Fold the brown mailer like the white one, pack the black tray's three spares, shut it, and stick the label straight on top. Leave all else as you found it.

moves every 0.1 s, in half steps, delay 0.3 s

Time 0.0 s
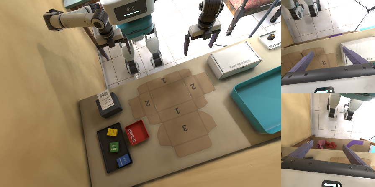C568 R440677375500600500597500523128e369621399 L552677370500600500597500523128e564622444

hold
R500496500 L500496500
R500484500e500484500 L500484500e500484500
R500468500e500466500 L500468500e500466500
R500454500e500456500 L500454500e500456500
R500448500e502454500 L500448500e498454500
R500450500e502456500 L500452500e498456500
R500456500e500458500 L500456500e500458500
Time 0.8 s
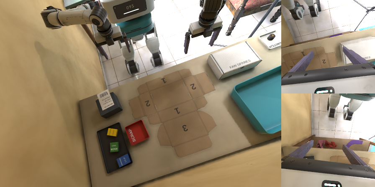C568 R440671375500600500597500523128e369617399 L552672370500600500597500523128e564619444

R500460500e500458500 L500458500e500458500
R500460500e500458500 L500460500e500458500
R500460500e500460500 L500460500e500460500
R500464500e500462500 L500464500e502462500
R500476500e498466498 L500476500e504466501
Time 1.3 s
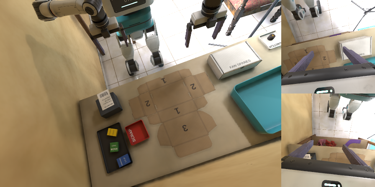C568 R440658375500600500597500523128e370605399 L552659370500600500597500523128e563606443

hold
hold
R500500500
hold
hold
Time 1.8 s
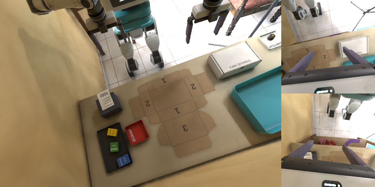C568 R440652375500600500597500523128e369596399 L552653370500600500597500523128e564597444

B501500502
B506500511
B515500526
L504502499 B524501543
R505502497 B531502556
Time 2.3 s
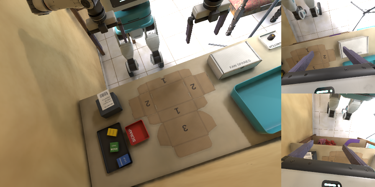C568 R440652375500600500597500523128e370596399 L553652371500600500597500523128e564598444

L504502501 B535502563
L502500502 B536502563
B533502558
B527501548
B518501534
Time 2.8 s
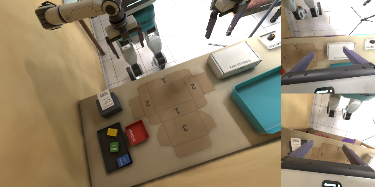C568 R467652360500600500591500541128e390596373 L578653378500600500591500542128e574598451

B509500517
R496498501 L496496499 B507500498
L496498497 B518500480
B534499465
R502504492 L502506492 B547498455
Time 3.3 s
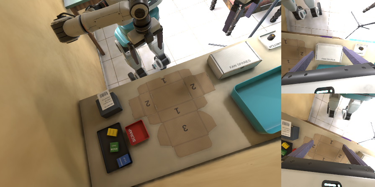C568 R487652353500600500585500553128e412596352 L595653385500600500585500553128e582598458

B551498451
L498498498 B548498454
B537498464
B521499479
hold
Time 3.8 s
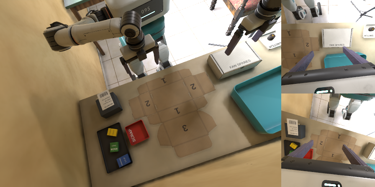C568 R480652331500600500592500540128e407596344 L591653346500600500592500540128e589598425

R501496506 L500496508
hold
hold
R500502498
hold
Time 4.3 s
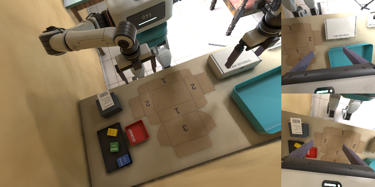C568 R477651324500600500594500535128e404596338 L589652334500600500594500535128e591598407

hold
hold
R498518498500500500460 L480518496498500500500
R495536495500502500460 L460536494496502499500
R493552493500502500460 L443552491494502497500
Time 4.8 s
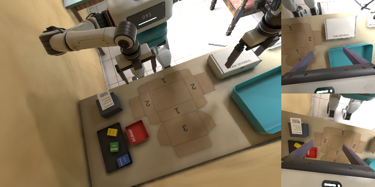C568 R477652324500600500594500535128e404596339 L589652333500600500594500535128e591598407

R493562493 L431562489493502497500
R491566492500502500460 L425566489492502498500e498504491
R492566490500502500460 L425566489494502499500e492502486
R492566490500502500460 L427566490492502498500e490504480
R491566492500502500460 L427568488492502498500e489508475
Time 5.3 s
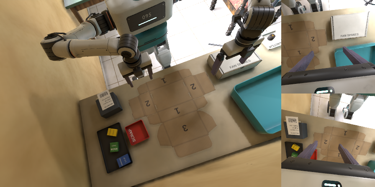C568 R475664322500600500594500534081e402601336 L575665331502600495594499534128e593599407

R491566492500502500474 L427566490492502498500e483508470
R492566490 L425566489492502498500e478508465
R492566490500502500500 L425566487492502498500e473510460
R493564493 L427566490494502499500e468512457
R491566492498502500500 L427564490494502499500e460514454
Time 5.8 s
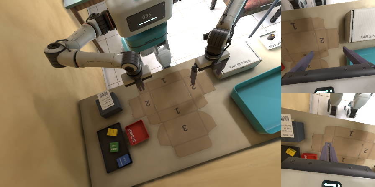C568 R473683320500600500595500532005e400608333 L555684328505599488595499532128e589601401

R492564490e497522493 L427562488e457516451
R493554493e499518494 L437552490e459518457
R495542495e499516496 L451540492e468516467
R496524497e498512498 L470524496e481510482
R498512498e498506500 L486512497e491504492
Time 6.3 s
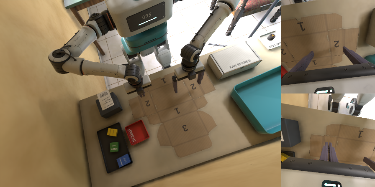C568 R471701318500600500595500531005e399616331 L534701325506599484595499531128e578604388

Re498502500 L494504499
hold
L500500500
hold
R500504500 L502504500
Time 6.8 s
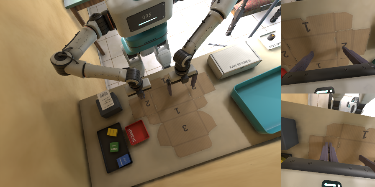C568 R470706317500600500595500531005e399618330 L528706325506598484595500531128e573607383

R500524500 L502522500
R500544500 L500540500
R500544500 L500540500
R502530498 L502528498
R517524495 L518528489
R534524492 L537528479
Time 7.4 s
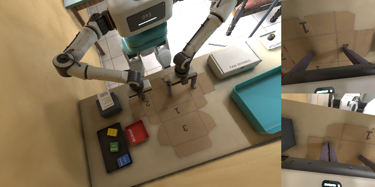C568 R470712317500600500595501531005e400621329 L528711325505598484595500531127e572609382

R545524490502500498500 L546528472
R538526491e532506492 L543530476
R528526493 L532530482
R519526496 L525530487
R515526497
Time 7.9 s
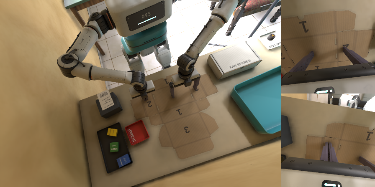C568 R475712316499600500595501530003e405622327 L533711322505599484595500530128e574612382

hold
hold
R511502498 L507528495
R506484501 L500528498e493500495
R476478520500500498500 Le493502495
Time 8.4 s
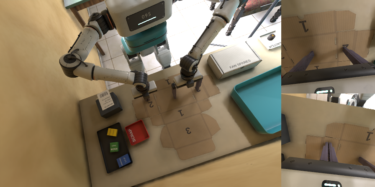C568 R477712315499600499595501530003e408621327 L535711320505599484595500530128e576613382

R444486538500504498500
R435506542
R446518534500504500500
R471522521
R495520505
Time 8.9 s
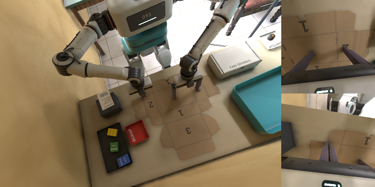C568 R470709321500600500596500529005e400620329 L535711320505599484595500530128e575612382

R510514500 L500528498500498500500
R516506501502500498500
R514494501504500489500
R510484500509500477500
R512476500510500467500e435512530
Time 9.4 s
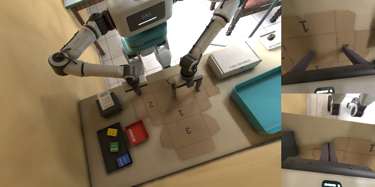C568 R465713326500600499596500527004e394621331 L535711320505598483595500530128e575612382

R514474501511500465500
R520472502508500469500
R526474503507500475500
R538476503505498485500
R548480503
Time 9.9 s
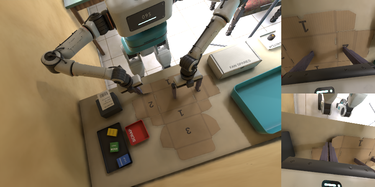C568 R466707326523597506594477526004e382624337 L535711320505598483595500530128e575612382

R554488506499500504500
R555494511498502512500
R559500513494500521500e605460461
R560508514492500529500e629454464
R555522513492500531500
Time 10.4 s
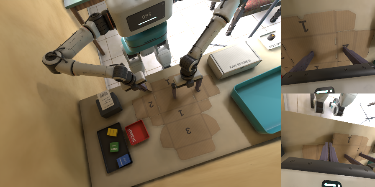C568 R477701328528596508592471526005e384624336 L535711320505598483595500530128e575612382

R547534509493500527500
R533544507495500517500
R522548504496500509500
R510532500
R503510494
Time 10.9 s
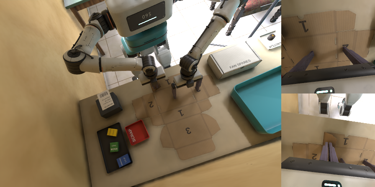C568 R492706332503600501596497527005e416615327 L535711320505598483595500530128e575611382

R505498474
R504488448
R491486423
R473490409
R457498406
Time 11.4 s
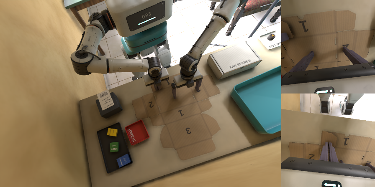C568 R494709329500600500596500527005e423617326 L535711320505598483595500530128e575612382

R446502410e463506501
R442504411
R446504410
R461512407
R482516405500500502500
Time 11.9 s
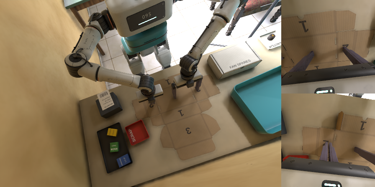C568 R483707306501600500596499527005e415620326 L535711320505598483595500530128e575611382

R497516420
R505516442
R510518469
R510518490
R513514498
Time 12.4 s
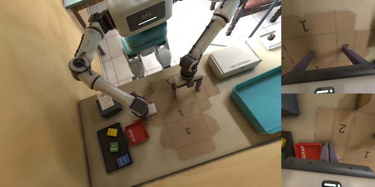C568 R476710283500600501596500527005e415626325 L535711320505598483595500530128e575611382

R516506501500500498500
R512494502502500488500
R510484502507500477500
R512478502510500469500
R516476503511498465500
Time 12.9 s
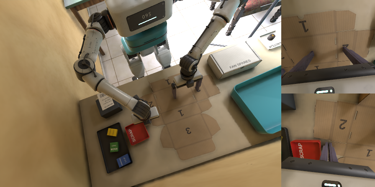C568 R478712281501600500596499527004e419628324 L535711320505598483595500530128e575611382

R520474504510498469500
R525472507509500475500e475502505
R534476513505500485500e493490503
R543482519e513488498
R555492523501498504500
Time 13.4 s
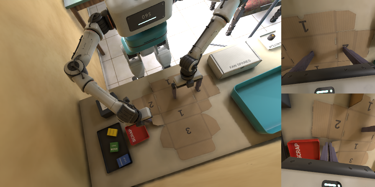C568 R480705282527596507592472526004e407630326 L535711320505598483595500530128e575611382

R558494515498500512500
R559502513494500521500
R559508513492500531500
R557522513492500531500
R549536512493500527500
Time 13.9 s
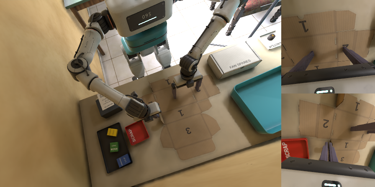C568 R493701287525597507593474527005e413627325 L535711320505598483595500530128e575611382

R531548506494500519500
R520550504496500509500
R508532500497500504500
hold
R497500507502500500500
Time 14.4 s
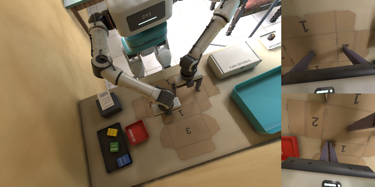C568 R505709290501600500596499528005e439627326 L535711320505598483595500530128e575611382

R490492520
R478488541
R470486551500500500540 L500524500500498500460
R474492542498500500540e453468501 L505504507502502500460
R482496527496500499540e469476502 L513482517506504501460
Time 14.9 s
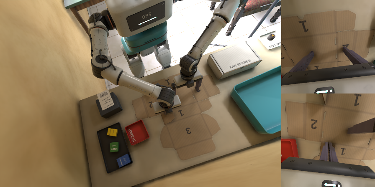C568 R504709294500600500596500528005e439627326 L535711320505598483595500530128e575611382

R486496530493500497540e471476502 L544476537511504504500
R489498537489500496540 L572478557519502506460
R499506536487500495540 L582492571521500506460
R510512531487500495540 L577498576517500505460
R514514523488500498540 L567504584510500502500e565512572
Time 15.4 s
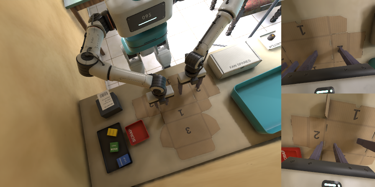C568 R498707305502600494596500527055e427619326 L541708326503599490596500527088e580610386

R515514517492500498523 L558510587e568524580
R510520510 L545510574e554528570
R504528503 L530508553e535520552
R498526498500500500500 L515506525
R498526498
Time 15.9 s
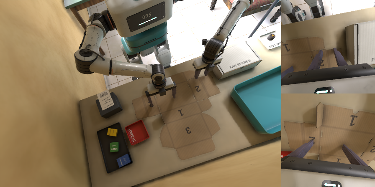C568 R501710311505598483596500527128e427615327 L560708348500600499596501528048e599614405

R498528498
L500502498
hold
hold
hold
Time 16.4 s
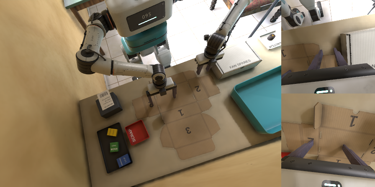C568 R501711312505598483596500527128e428616327 L563709354500600500596500527048e603617412

hold
L503502494
L503504494
hold
L501502496
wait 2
L502508498
